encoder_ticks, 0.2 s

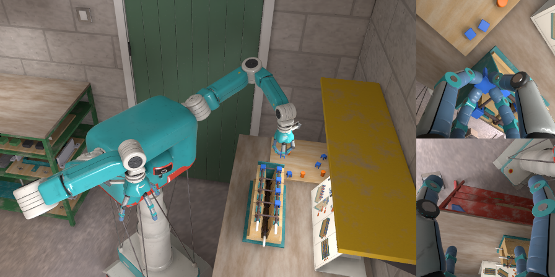R joints 114 83 -69 119 -52 103 157, 322 -267 368, -1 1 -100, 0 100 1, 126, tips 0 -73 123, 72 0 123, 0 72 123, -72 0 123. L joints 112 100 -112 112 -77 74 63, 403 460 190, 8 2 -100, 83 56 8, 16, tips 0 14 123, 15 0 123, 0 -16 123, -15 0 123. Torso joints 392. Base. Camera 1027 -716 1287, -53 58 -62, 73 69 1
3340,2987,1263,3401,1461,3222,3834,126,0,-73,123,72,0,123,0,72,123,-72,0,123,3317,3182,772,3324,1169,2892,2759,16,0,14,123,15,0,123,0,-16,123,-15,0,123,392,0,0,2048

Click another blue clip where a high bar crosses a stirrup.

3339,2987,1263,3402,1461,3221,3834,126,0,-73,123,72,0,123,0,72,123,-72,0,123,3353,3166,802,3396,1182,2893,2858,2,0,0,115,-3,0,112,0,4,112,5,0,112,392,0,0,2048
